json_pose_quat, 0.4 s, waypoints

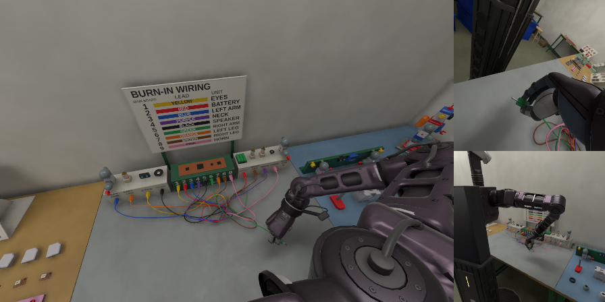R 197 -275 111, -10 -2 -99, -18 98 0, 7, tips 12 28 104, 21 47 105, 5 49 105, -8 34 48, -18 35 43. Base. Head -28 46. Camera 121 -42 713, 61 -33 -72, -47 -88 0
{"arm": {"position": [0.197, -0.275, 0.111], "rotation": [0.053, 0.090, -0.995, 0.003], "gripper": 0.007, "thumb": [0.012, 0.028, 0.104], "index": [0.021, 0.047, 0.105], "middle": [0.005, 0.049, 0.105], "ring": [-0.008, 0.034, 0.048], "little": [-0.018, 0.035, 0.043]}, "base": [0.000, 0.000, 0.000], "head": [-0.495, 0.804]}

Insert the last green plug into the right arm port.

{"arm": {"position": [0.196, -0.274, 0.112], "rotation": [0.053, 0.090, -0.995, 0.004], "gripper": 0.000, "thumb": [0.014, 0.041, 0.100], "index": [0.019, 0.040, 0.103], "middle": [0.005, 0.044, 0.102], "ring": [-0.008, 0.035, 0.047], "little": [-0.018, 0.034, 0.044]}, "base": [0.008, -0.037, 0.002]}
